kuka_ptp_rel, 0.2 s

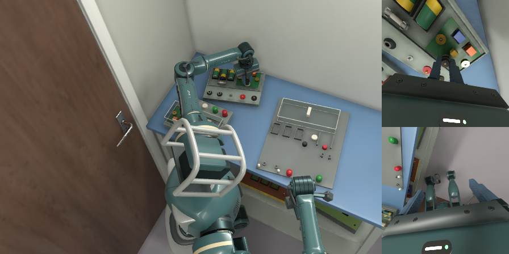R joints 117 38 -87 119 -62 96 -97, 334 -113 1103, 0 0 -100, 0 -100 0, 110. L joints 50 96 -61 81 -84 80 -97, 324 634 916, 0 0 -100, 99 13 0, 20. Torso joints 379. Base. Camera 93 -585 2477, -4 55 -84, 98 -15 -15

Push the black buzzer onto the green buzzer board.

L: PTP_REL {A1 -0.59, A2 -0.25, A3 -0.71, A4 -0.19, A5 0.16, A6 -1.29, A7 -0.08}
L: GRIP(0.1)
